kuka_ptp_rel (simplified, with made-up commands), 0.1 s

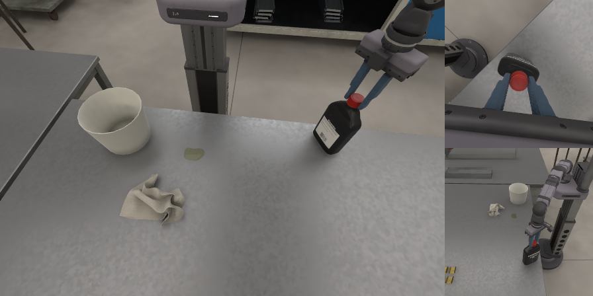R joints -62 69 38 0 72 113, 333 526 220, 0 1 -100, 78 63 1, 39. Torso joints 941. Camera 817 209 661, -52 -8 -85, -14 99 0

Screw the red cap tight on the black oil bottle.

PTP_REL {A1 0.19, A2 0.43, A3 -0.94, A4 0.31, A5 0.49, A6 -2.28}
GRIP(63.5)
